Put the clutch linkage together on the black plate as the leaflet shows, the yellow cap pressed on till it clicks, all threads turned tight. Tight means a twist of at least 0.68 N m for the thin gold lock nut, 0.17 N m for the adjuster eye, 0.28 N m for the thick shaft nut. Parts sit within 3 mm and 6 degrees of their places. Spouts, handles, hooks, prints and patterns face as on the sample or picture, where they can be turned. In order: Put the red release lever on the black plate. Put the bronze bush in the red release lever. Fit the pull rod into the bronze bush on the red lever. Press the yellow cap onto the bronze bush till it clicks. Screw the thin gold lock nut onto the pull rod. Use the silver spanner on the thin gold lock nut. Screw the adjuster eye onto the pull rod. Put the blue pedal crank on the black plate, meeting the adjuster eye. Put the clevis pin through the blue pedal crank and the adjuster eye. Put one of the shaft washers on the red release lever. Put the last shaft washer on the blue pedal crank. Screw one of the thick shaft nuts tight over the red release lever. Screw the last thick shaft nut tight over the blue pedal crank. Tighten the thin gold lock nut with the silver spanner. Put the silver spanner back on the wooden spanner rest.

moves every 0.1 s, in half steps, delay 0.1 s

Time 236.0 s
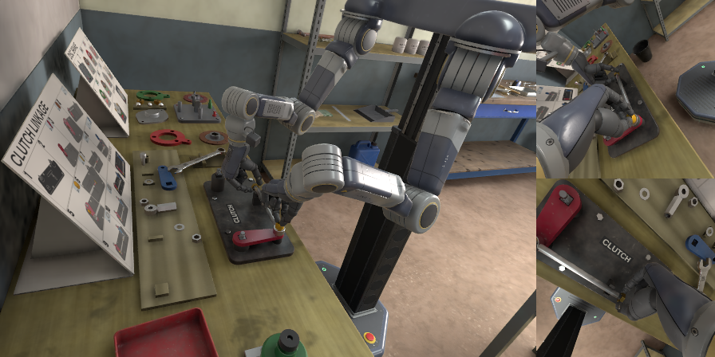C531 R508622440563574523431568474011t515527625i516559625m507545563r490543556l478542551e536588496 L526615398499600502535502406000t515459623i524445626m506447622r490459560l478459554e595596398

hold
Rt500499500i500502500
Ri500503500m500500503r500499502l501498502
Rt500501500i500503500m500499506r500498506l500498505
Rt500502500m500499504r500498504l500499504
R500498500498500505500m499499506r500497504l500499503
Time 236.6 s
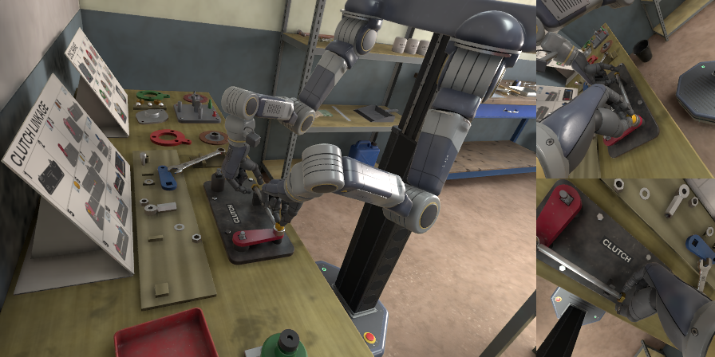C531 R508622440564574524431568474015t515525625i515565625m507545567r490541560l478540554e536588496 L526615398499600502535502406000t515459623i524445626m506447622r490459560l478459554e595596398

R503498501494500518500i500501500m499500504r500498504l500500502
R505498502489500531500m499501504
R508496503483500544500m500500502l501500502
R508494503482500551500m500500502r500501502
R510496503480500551500l501500502
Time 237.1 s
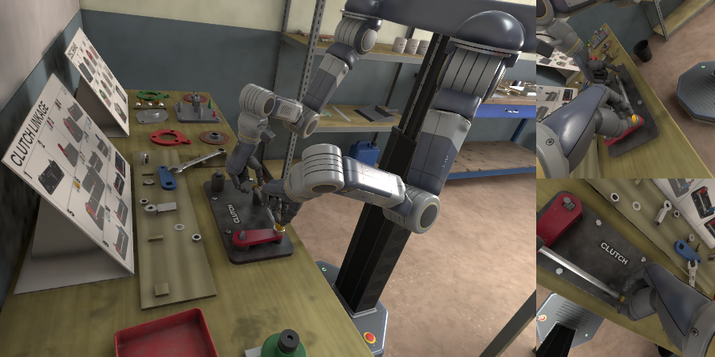C531 R508622440546587517418549469014t515527625i515567625m506544572r490539564l478539557e542594502 L526615398499600502535502406000t515459623i524445626m506447622r490459560l478459554e595596398

R510498503480500551500m500500502l500500502
R510498504483500553500
R510500504483502553500
R510502503480502551500
R508502503480500551500
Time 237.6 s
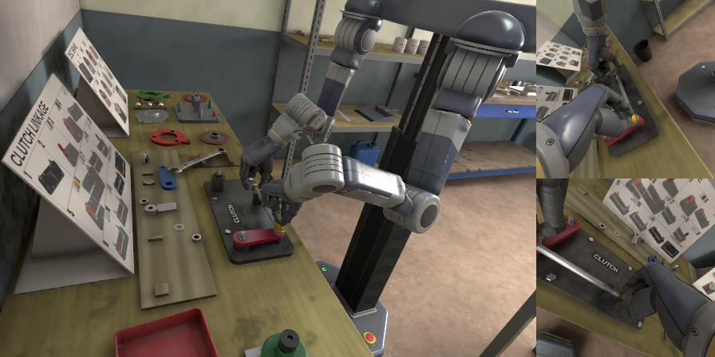C531 R509621440493600497406493465014t515527625i515567625m506544574r490540566l478539559e566602521 L526615398499600502535502406000t515459623i524445626m506447622r490459560l478459554e595596397

R509504505481500553500
R510504503483500548500
R507504501487500538500
R504504500493500525500
R500502500496500510500
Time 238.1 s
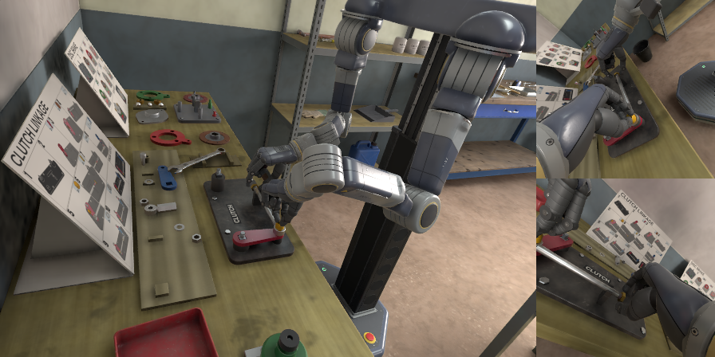C531 R510621441454587482418451470014t515527625i515567625m506544574r490540566l478539559e580601532 L526615398498600502535502406000t515459623i524445626m506447622r490459560l478459554e595596397

R498502501499500503500
R498502501
hold
Rt500506499i500496500
R500500500498500505500
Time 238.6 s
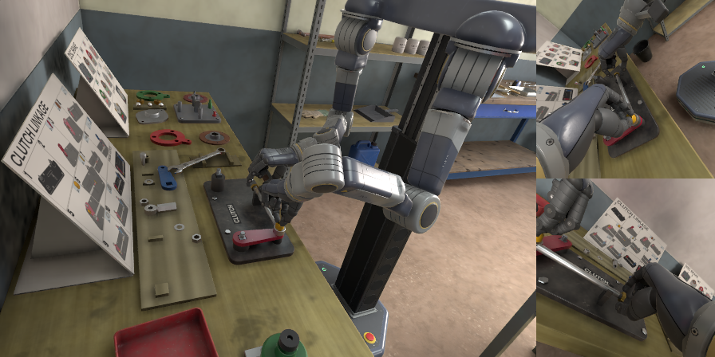C531 R510622440452586481420448470013t515528625i515566625m506544574r490540566l478539559e580601532 L526615398499600502535502406000t515459623i524445626m506447622r490459560l478459554e595596397

Rt500506500
Rt500499500i500496500
Ri500496500
R499500498i500496500
Ri500495500
Rt500504499i500497499
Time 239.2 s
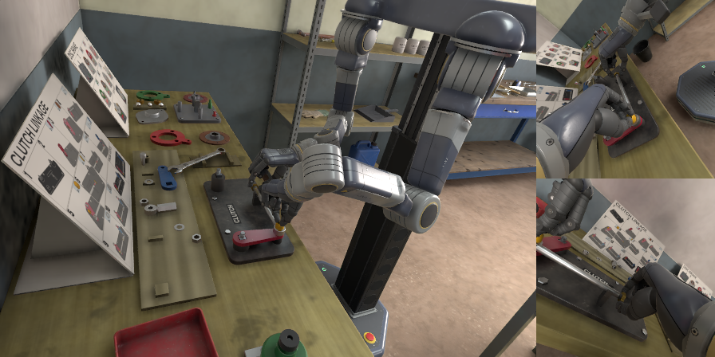C531 R510621440450584480421446471009t515528625i516560625m506544574r490540566l478539559e581601533 L526615398499600502535502406000t515459623i524445626m506447622r490459560l478459554e595596397

R498500501503500492500t501512497i502491497m500500498r500500499l501500499
R496498500508500477500t502519494i503484493m500500497r500500497l501500497
R493498499512500467500t501521494i503482493
R492498497513500464500m500500497r500500497
R492498497513500464500m500500497r500500497l501500498
